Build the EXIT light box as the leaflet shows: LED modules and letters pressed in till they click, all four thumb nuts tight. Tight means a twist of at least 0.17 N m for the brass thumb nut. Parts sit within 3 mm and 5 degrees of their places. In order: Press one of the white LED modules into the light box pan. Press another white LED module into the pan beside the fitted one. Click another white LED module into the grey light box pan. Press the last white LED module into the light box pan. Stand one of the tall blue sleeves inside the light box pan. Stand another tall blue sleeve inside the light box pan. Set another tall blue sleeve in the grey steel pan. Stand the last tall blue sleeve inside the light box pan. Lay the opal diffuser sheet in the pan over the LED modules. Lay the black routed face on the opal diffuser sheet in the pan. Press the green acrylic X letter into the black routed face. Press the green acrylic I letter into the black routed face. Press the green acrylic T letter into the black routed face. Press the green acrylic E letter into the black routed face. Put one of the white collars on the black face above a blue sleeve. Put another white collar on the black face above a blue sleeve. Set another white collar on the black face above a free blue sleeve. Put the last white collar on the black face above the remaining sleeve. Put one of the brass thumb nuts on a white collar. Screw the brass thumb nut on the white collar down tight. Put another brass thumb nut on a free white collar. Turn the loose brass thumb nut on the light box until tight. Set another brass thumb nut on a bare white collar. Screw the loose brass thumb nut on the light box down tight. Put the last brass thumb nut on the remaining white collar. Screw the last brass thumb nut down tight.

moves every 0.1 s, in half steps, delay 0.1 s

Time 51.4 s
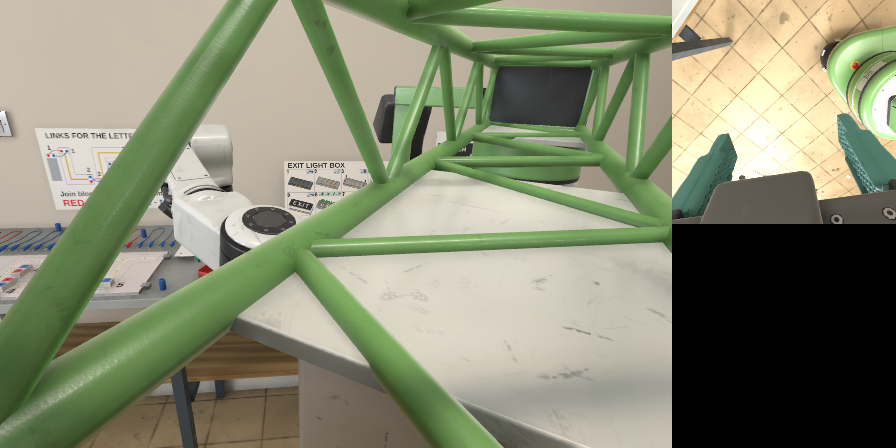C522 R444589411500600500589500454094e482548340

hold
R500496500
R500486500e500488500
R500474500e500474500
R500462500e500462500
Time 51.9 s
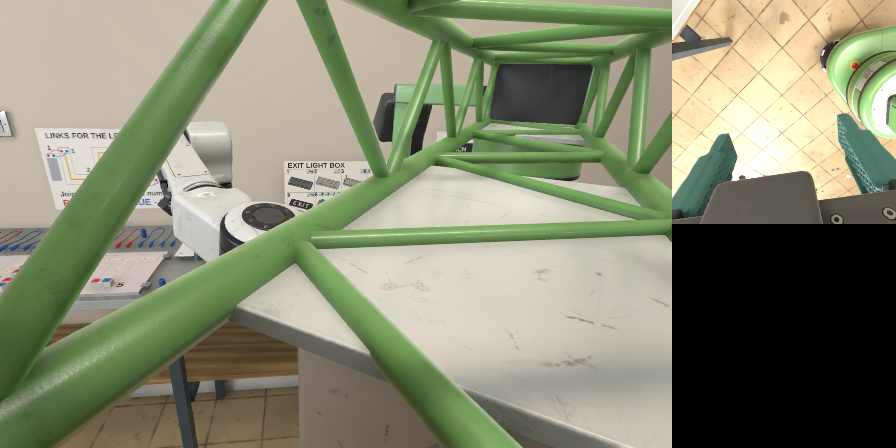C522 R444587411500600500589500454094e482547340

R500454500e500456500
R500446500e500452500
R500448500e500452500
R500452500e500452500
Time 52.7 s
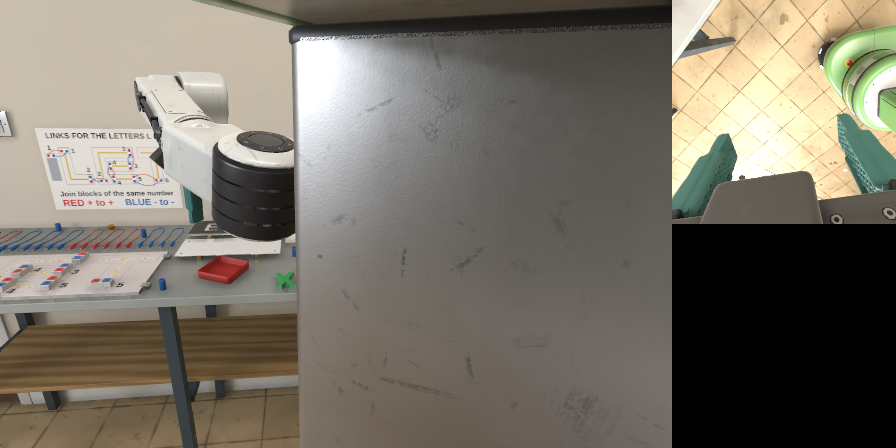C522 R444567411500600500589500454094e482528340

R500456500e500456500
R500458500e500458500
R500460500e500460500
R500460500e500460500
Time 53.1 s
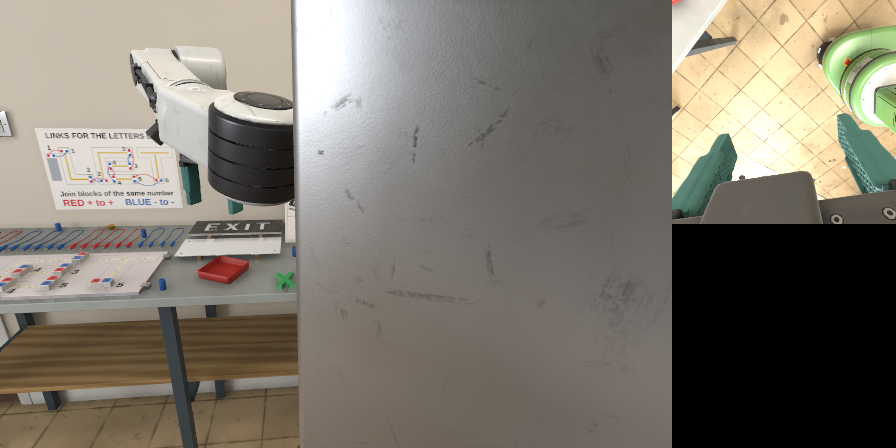C522 R444558411500600500589500454094e482519340

R500460500e500460500
R503464500e500462500
R501472498e500468497
R500484500e500478500
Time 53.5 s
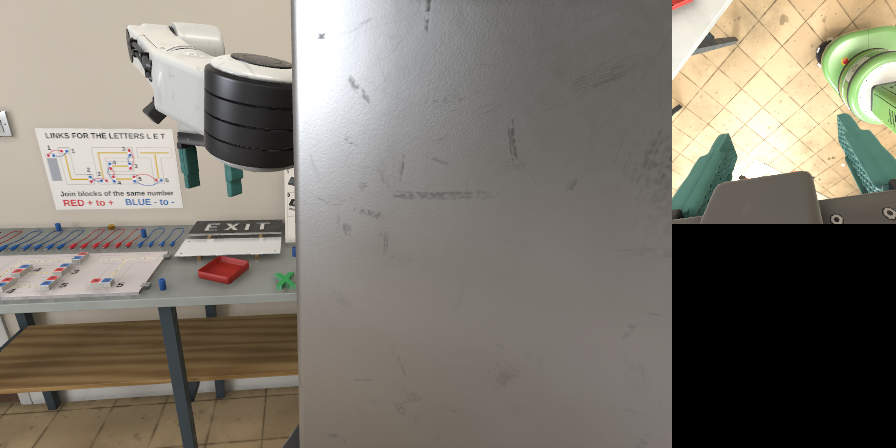C522 R445550411500600500589500454094e482510340

Re500494500
hold
hold
hold
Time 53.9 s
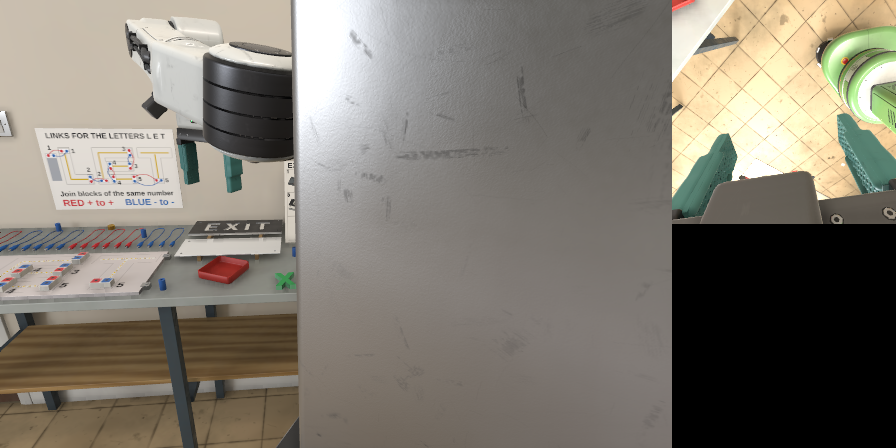C522 R444549411500600500589500454094e482508340

R512504504500500500460
R529512508500500500460
R550524516500500500460
R570534523500498500500
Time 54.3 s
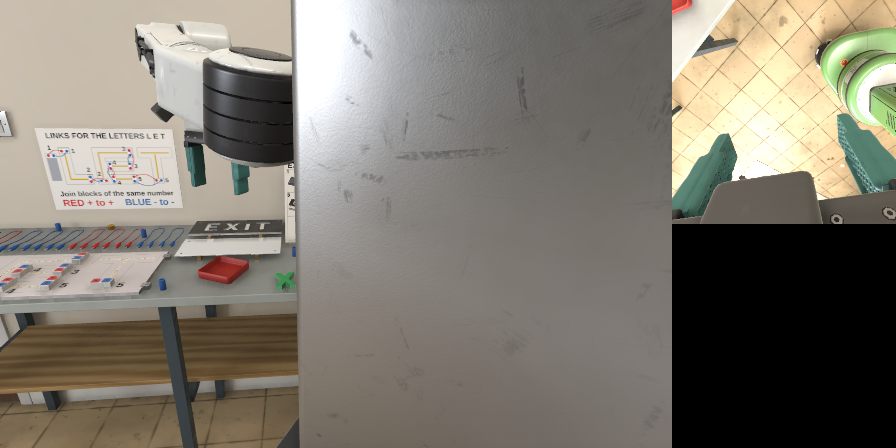C522 R447550412500600500589500454094e482509340

R585540529e500522497
R593544533501498498463e498524503
R594544534e495524511
R596546535
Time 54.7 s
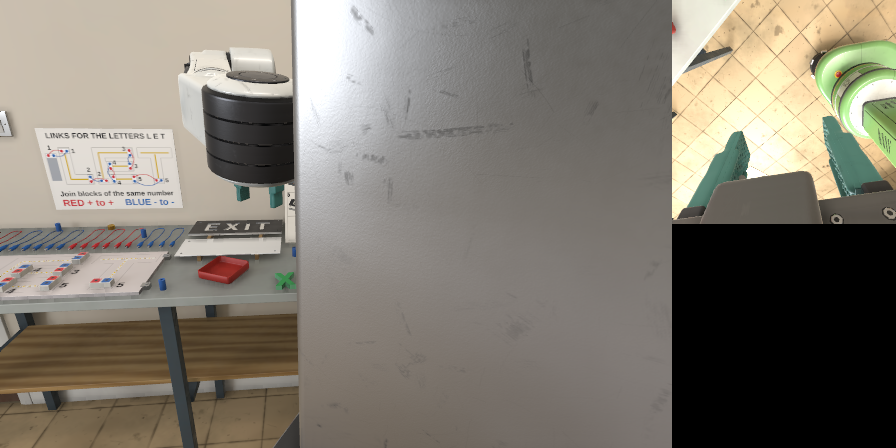C522 R467560419500600500589500455065e482514339

R596542535
R597544533498498499500
R595546532
R594546534e486526547
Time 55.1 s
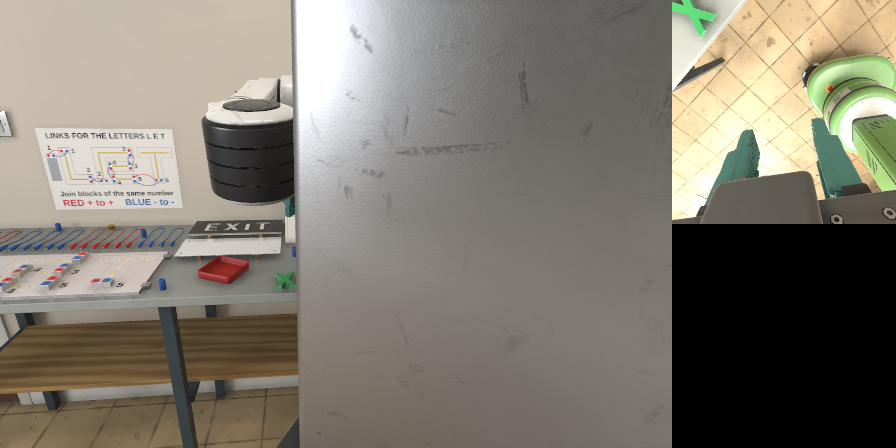C522 R487570427500600500590500456050e480520344

R594544534e486524554
R595544532501498498500
R596544535
R596544535
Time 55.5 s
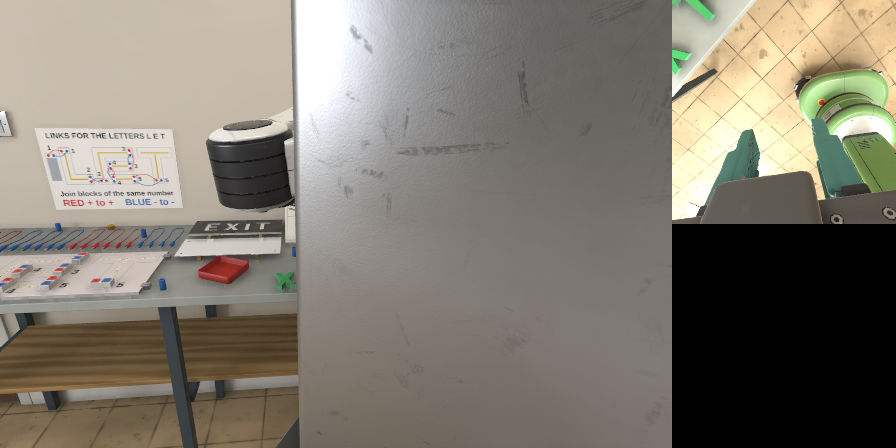C522 R507580434500600500590500457050e477526356

R594546534500498500500
R595544532
R595542532
R595542529
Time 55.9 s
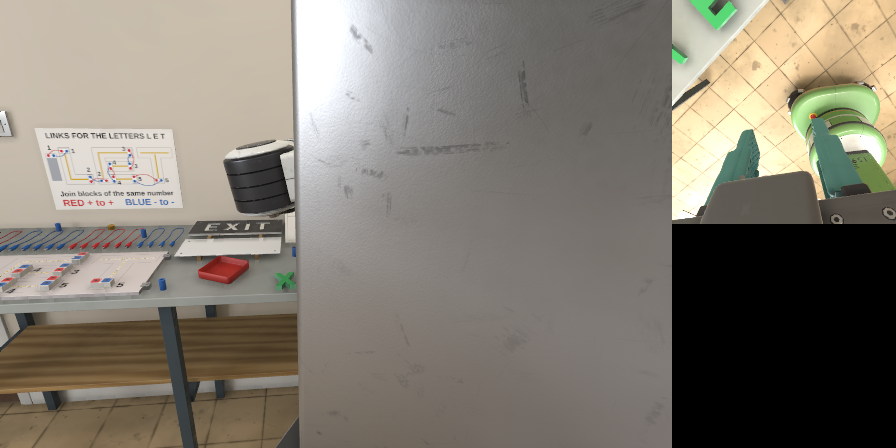C522 R528589442500600500591500458050e476535375

R599536520500498500500
R602526510e527532599
R606518498
R608512487
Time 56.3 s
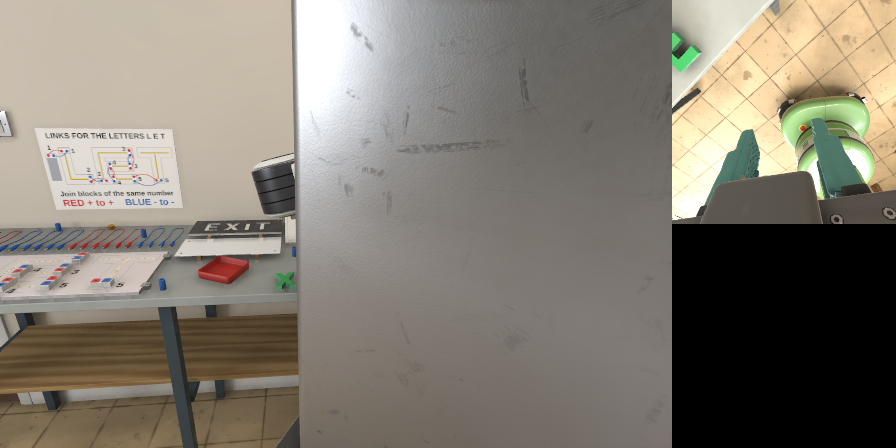C522 R549597445500600500591500459050e480543397

R609508483501498498500e547510608
R609506483e557502616
R608508484e570500618
R609508483500498500500e584502615
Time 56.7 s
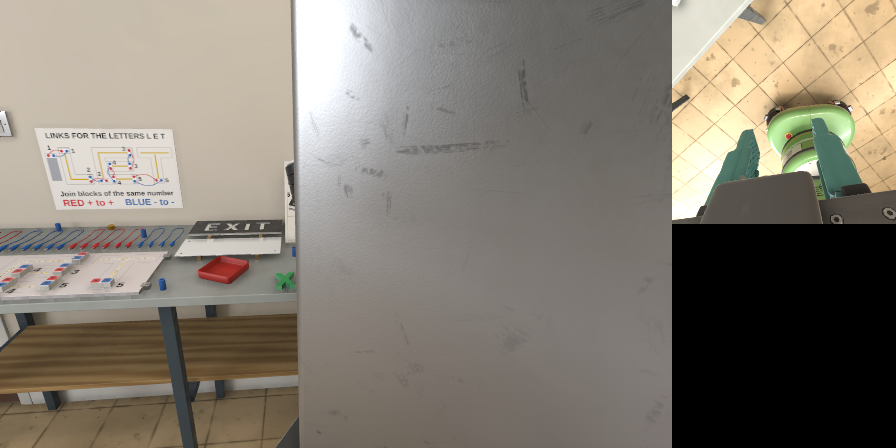C522 R573599442500600500591500459050e491547420

R609508483e597514605
R609508483e606524592
R609508483e613504589
R609508483501498498500e617498580
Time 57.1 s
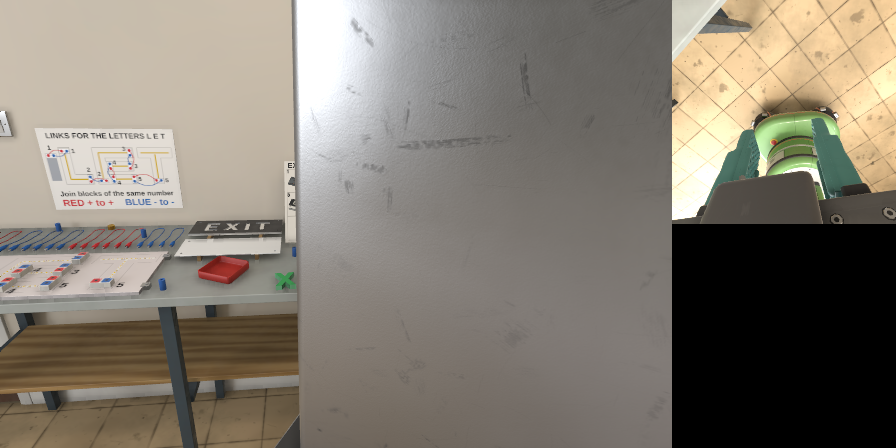C522 R596601438499600500592500460050e512550443

R609508483e621510561
R609506483498498499500e623522545
R609506483e621520534
R609508483501498498500e620518523
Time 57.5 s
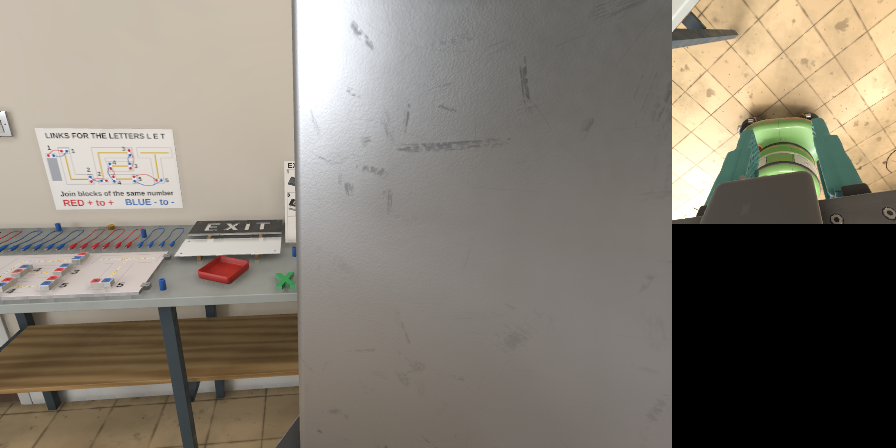C522 R620602435499600500592500462050e538551458

R601508484e609512513
R589506486e597508506
R567504489e569504503
R542502493
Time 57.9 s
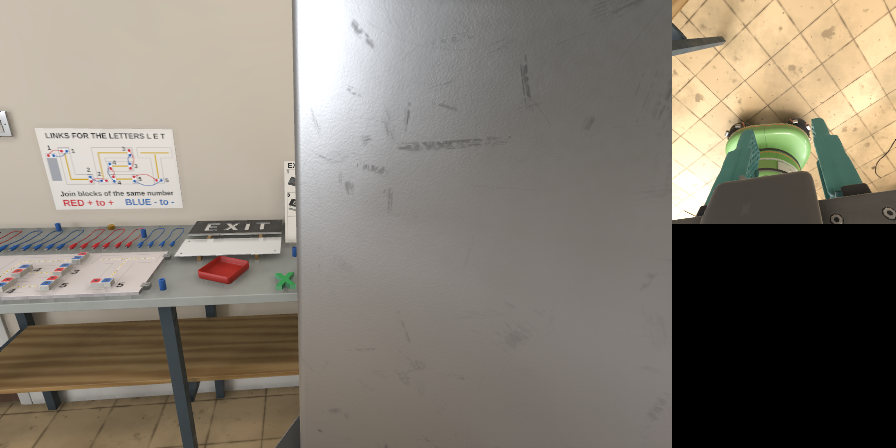C522 R640604432500600500593501462050e562554461

R518500499
R507500500
hold
hold
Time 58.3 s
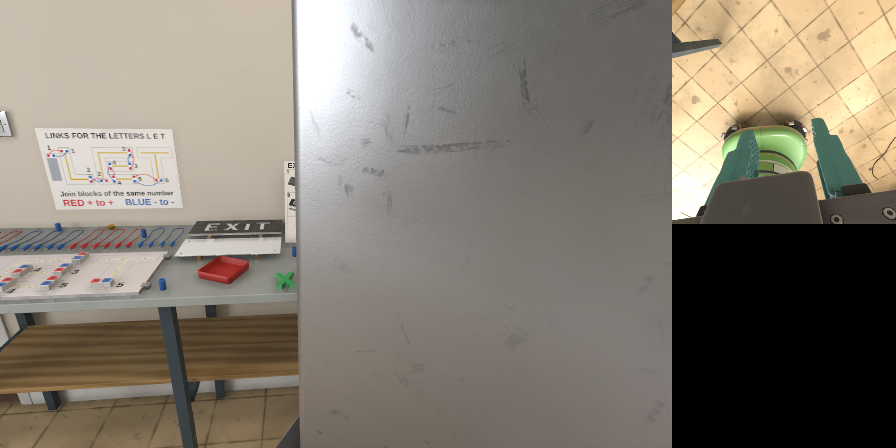C522 R644604431500600500593500462050e568554462

B500500501
B502500507
B505501519
R499500502 B508502531
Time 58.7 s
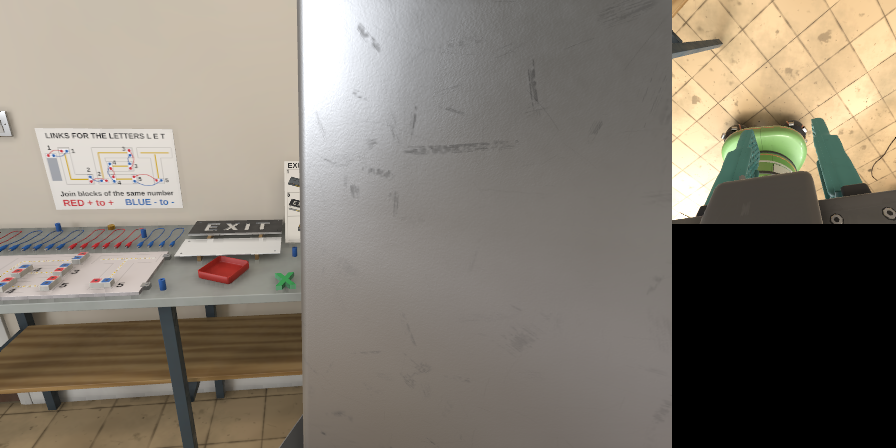C522 R642604434500600500593500464050e567554462

B512502543
B515503554
B516503562
B518504568
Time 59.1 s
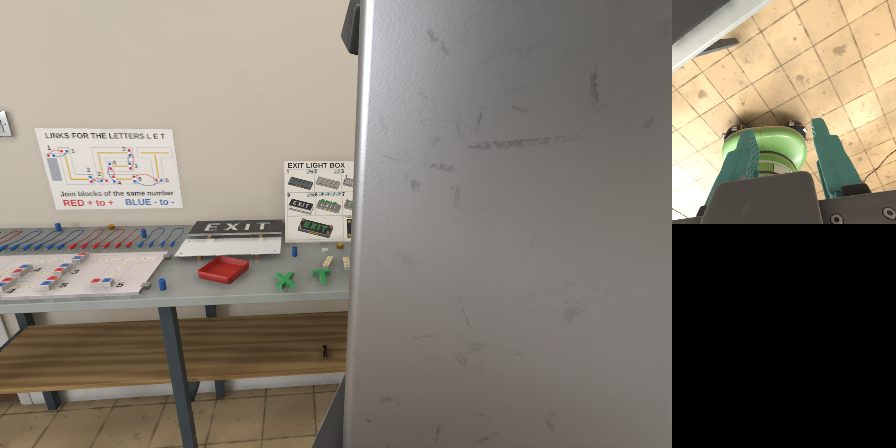C522 R623604455500600500598500478050e547554471

B519504572
B519504572
B519504570
B517504566
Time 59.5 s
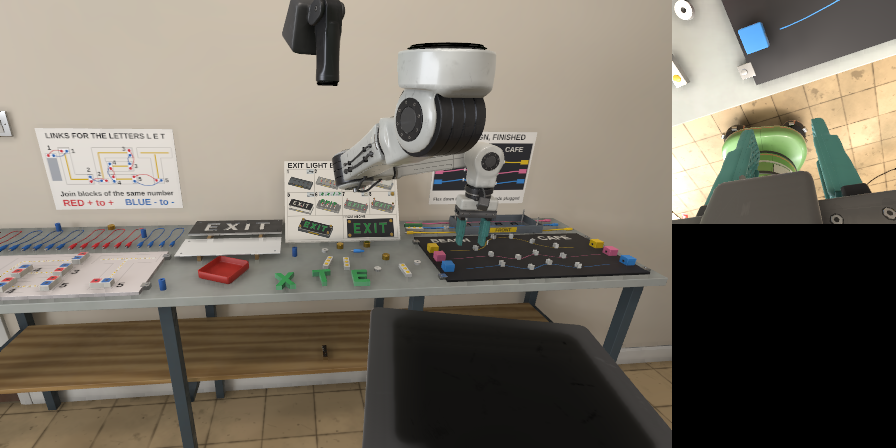C522 R590604480500600500600500500050e512554479

B516503560
B514502550
B510502539
B507502527
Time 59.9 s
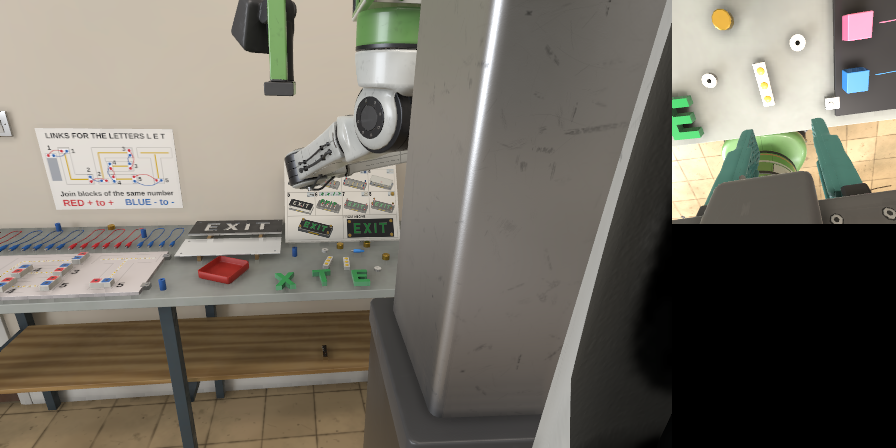C522 R561604495500600500599500517050e482555480

B504501513
hold
hold
hold
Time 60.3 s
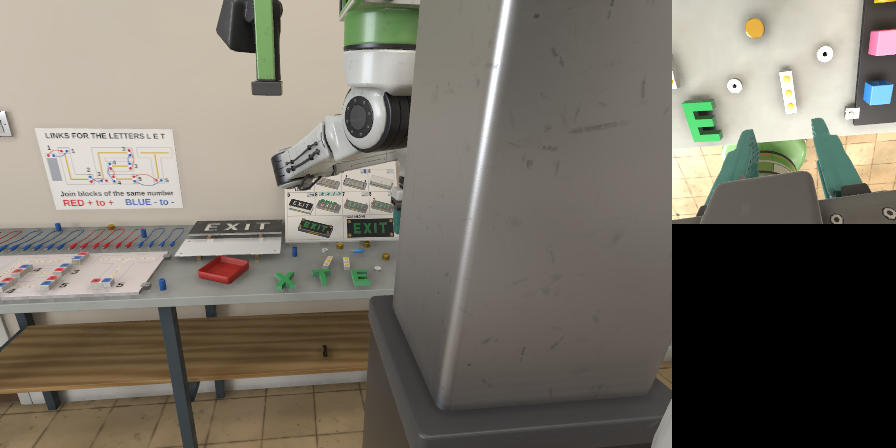C522 R554604497500600500598500521050e474555479

hold
hold
hold
R500504500
R498510499
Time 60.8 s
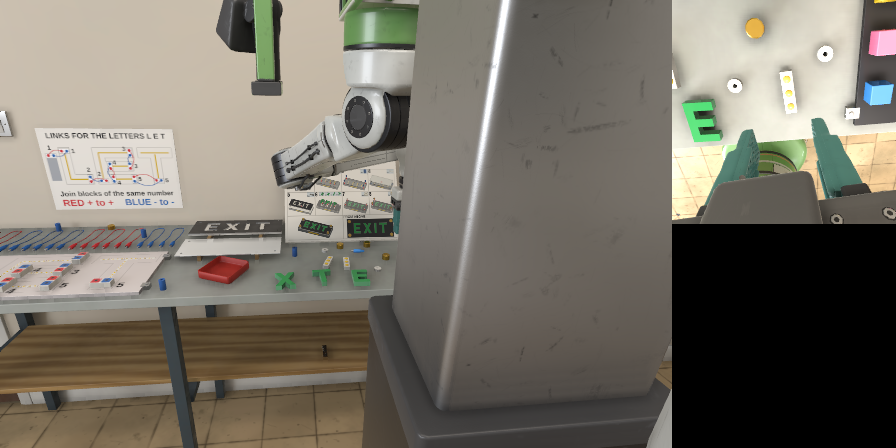C522 R554604497500600500598500521050e474555480

R498520499
R498524499
R498520499
R498514499500498500500
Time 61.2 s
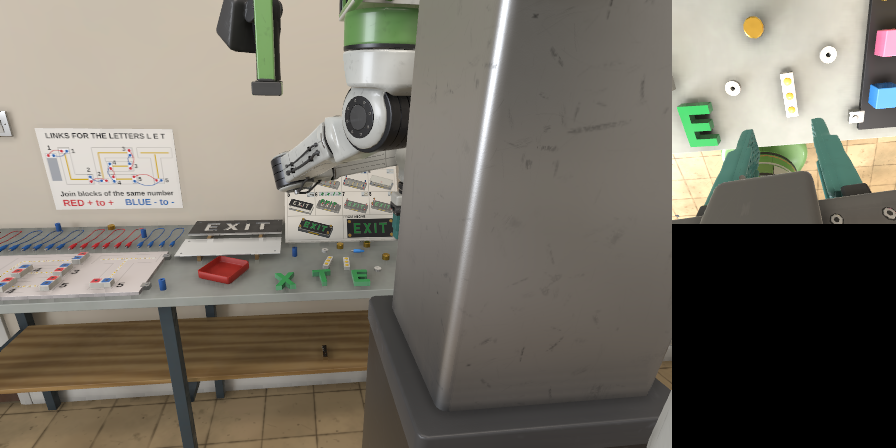C522 R554609497500600500598500521050e474556478

hold
hold
R500500500
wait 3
R503510500500502500486
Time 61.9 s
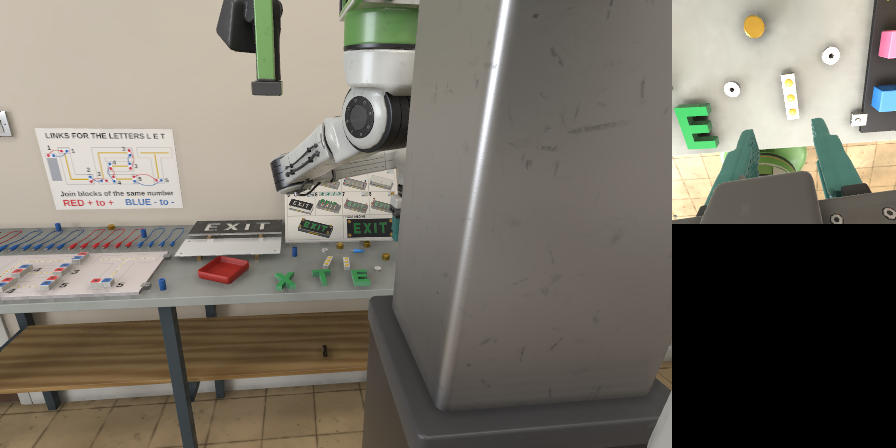C522 R554610497500600500598500521050e474558477

R504524501
R507546500500502500500
R508564499500504500500e509522491
R510574500500504500500
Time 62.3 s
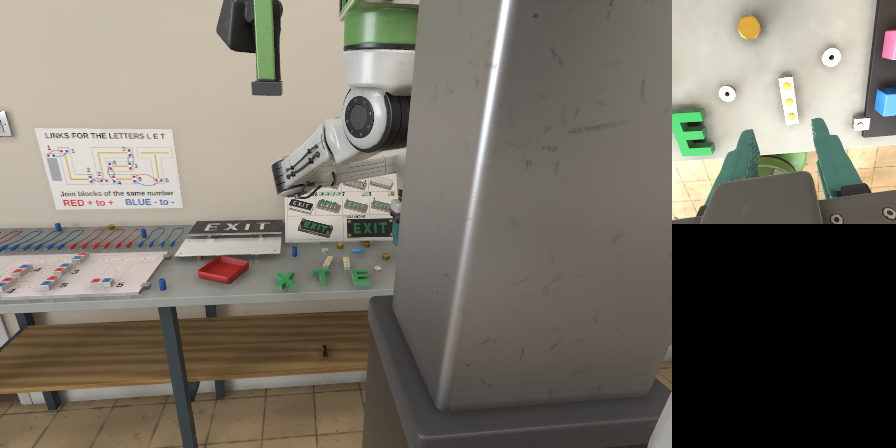C522 R555616497500600500598500520050e475560477

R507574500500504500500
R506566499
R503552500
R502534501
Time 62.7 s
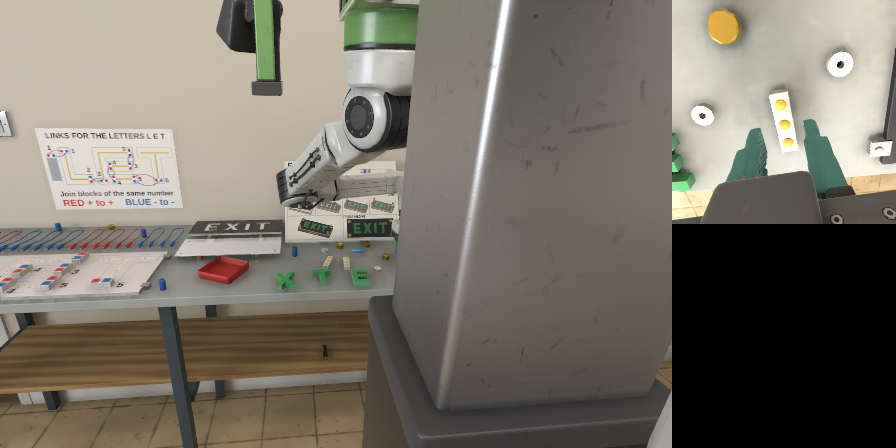C522 R556631497500600500598500518036e477566474

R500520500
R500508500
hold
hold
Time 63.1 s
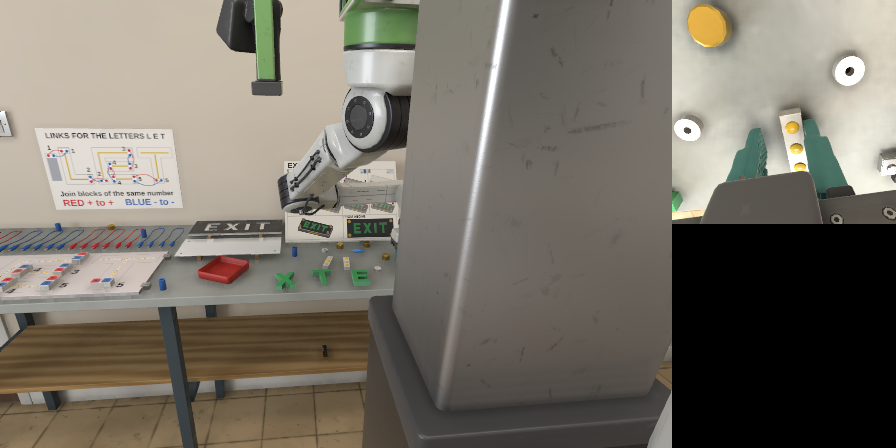C522 R556636497500600500598500518036e478568473

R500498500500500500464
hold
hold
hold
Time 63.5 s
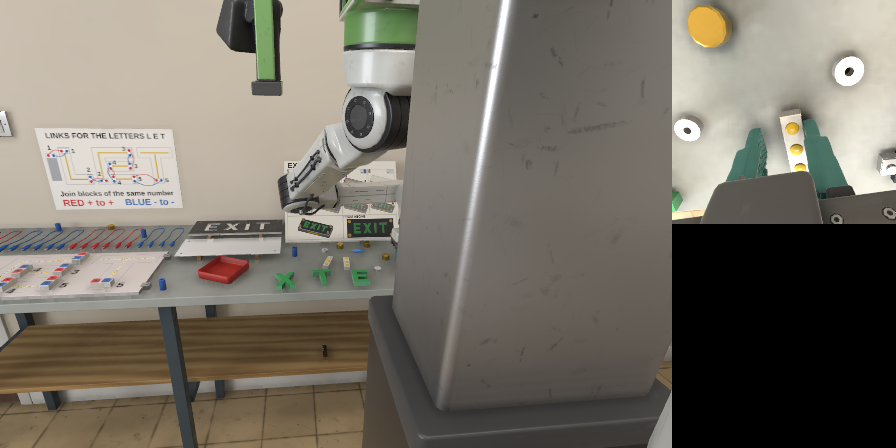C522 R557636497500600500598500518036e478568473

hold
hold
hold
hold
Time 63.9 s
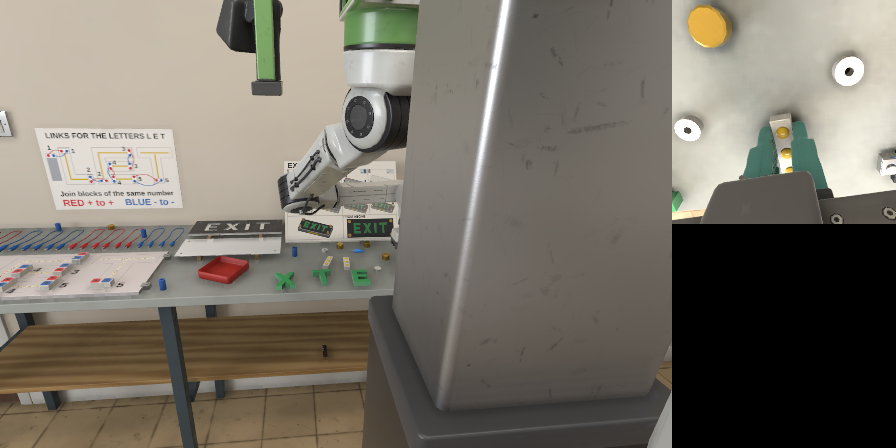C522 R557636497500600500598500518017e478568473

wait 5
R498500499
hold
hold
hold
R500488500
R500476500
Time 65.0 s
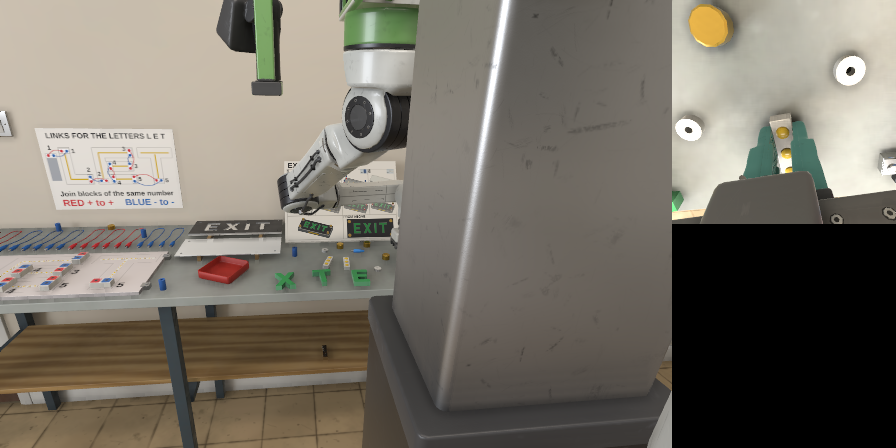C522 R556636497500600500598500518017e478568473

R500456500e493478513
R500438500e494470518
R502426501500502500500e495468521
R505426506e501468523
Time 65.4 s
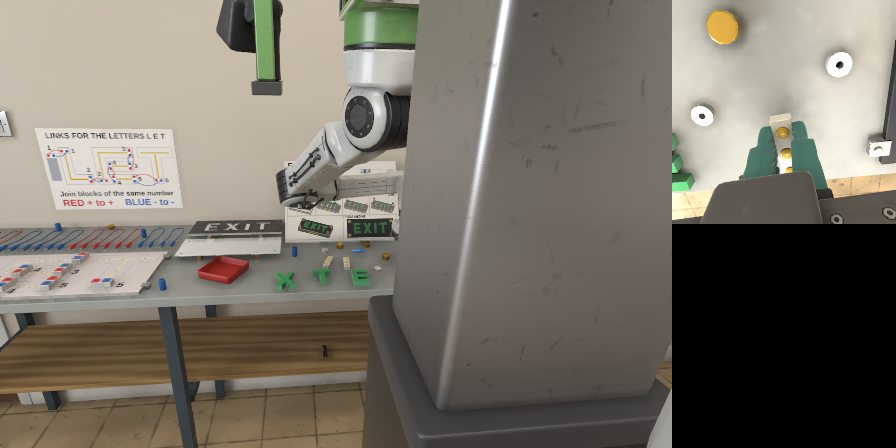C522 R556627497500600500598500518017e477564475

R516436522
R530454537
R543474556500502500500
R554488572500504500500
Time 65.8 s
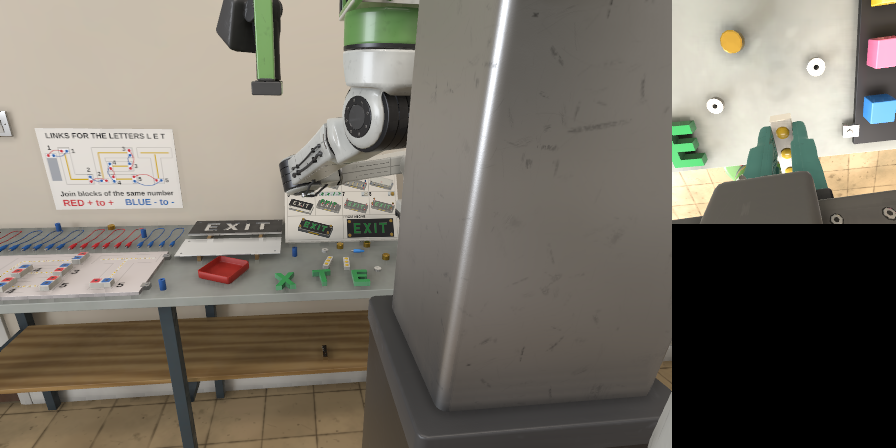C522 R560614501500600500599500517017e480558481

R561496579500504500500
R563500580501504498500e573476538
R562500582503504500500e576474535
R562500582503504500500e579476530
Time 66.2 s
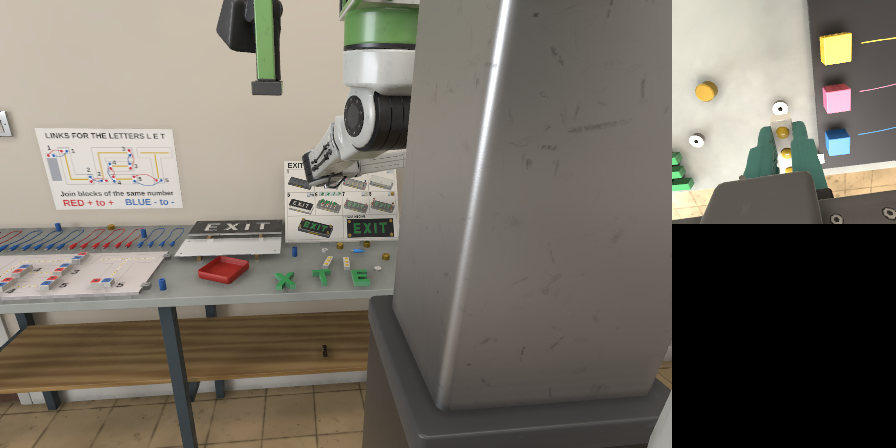C522 R572613518500600499599500514017e495554489

R559500575501504498500e578478525
R552500568501504498500
R538500553
R525500533
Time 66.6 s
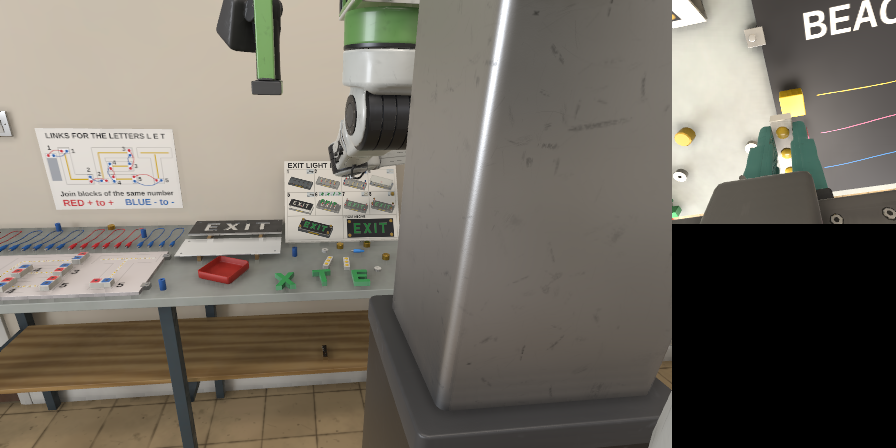C522 R584613534500600499599500511017e512549495

R511500515
hold
hold
hold
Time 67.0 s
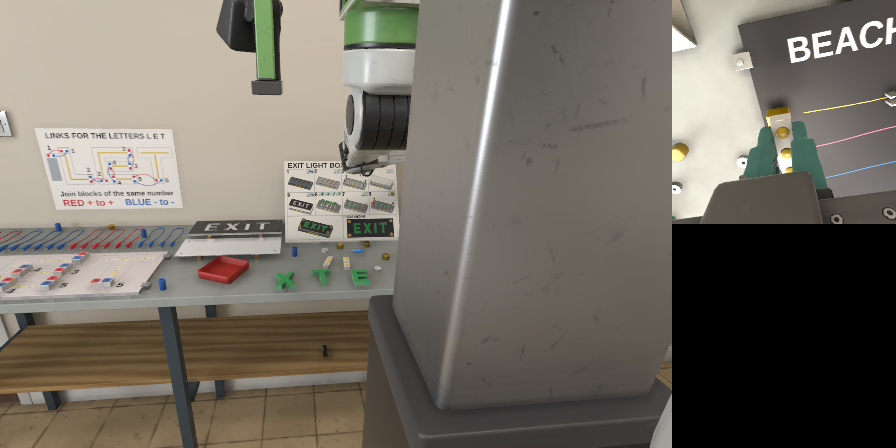C522 R588613538500600500599500511017e517548496

B501498501
B505491501
B510482500
B514473500
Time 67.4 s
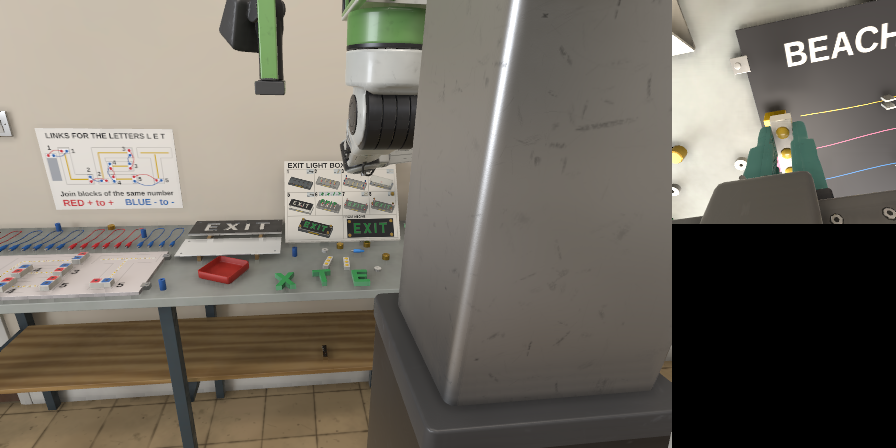C522 R590613540500600500599500511017e518548497

B518465501
B522458501
B526452501
B528448501
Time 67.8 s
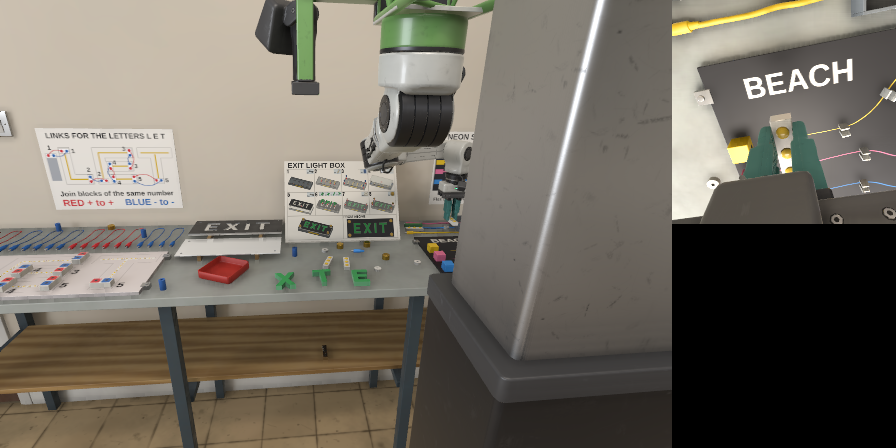C522 R605613551500600500599500511017e532548507

B529444501
B530443501
B530443501
B529445501
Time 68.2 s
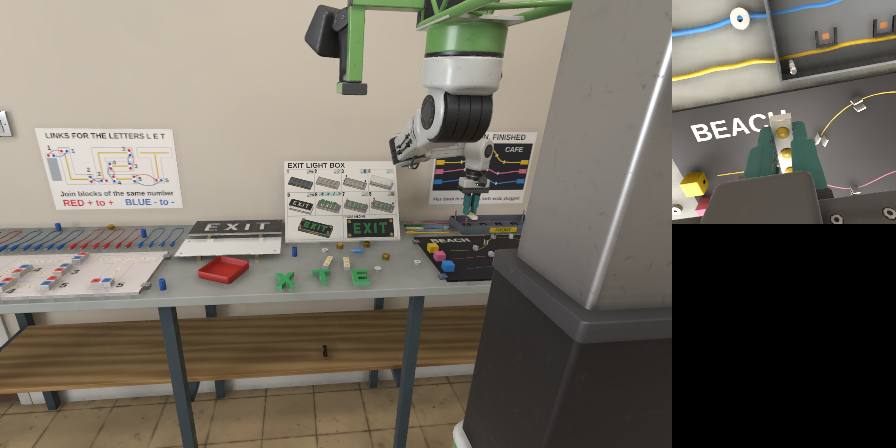C522 R628613567500600500599500511017e554548522

B528449501
B525454500
B521460500
B517468501
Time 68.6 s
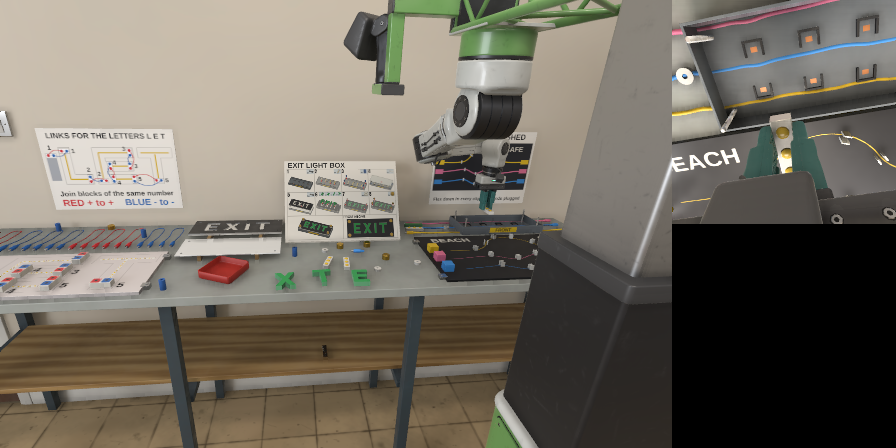C522 R648613581500600500599500512017e575548537

B512477501
B507486500
hold
hold
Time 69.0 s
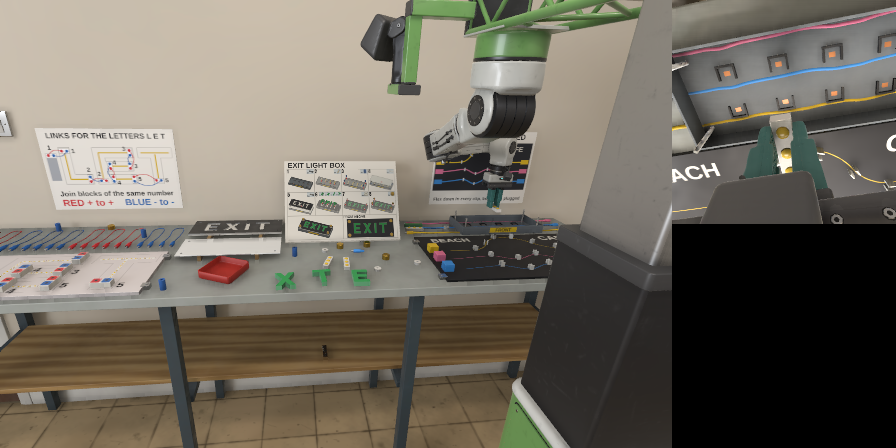C522 R656613587500600500599500512017e585548544

R499498504
R503500510
R502498514
R501498518
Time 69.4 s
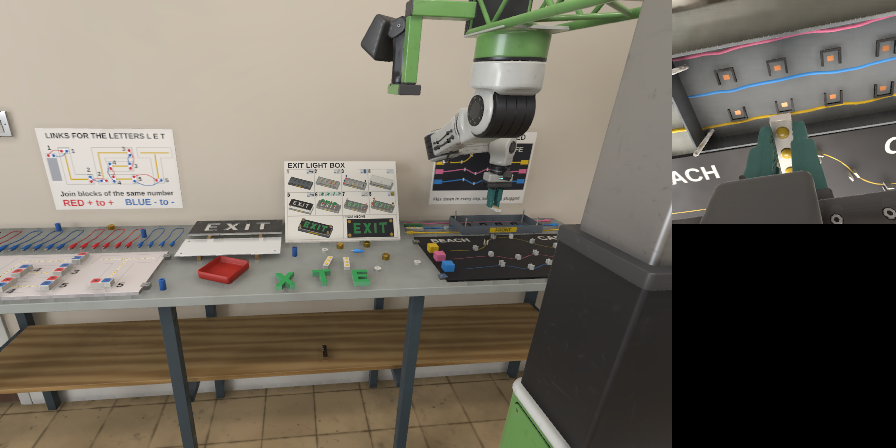C522 R656613588500600500599500512017e586548544

R501498518
R501498513
R501498506
hold
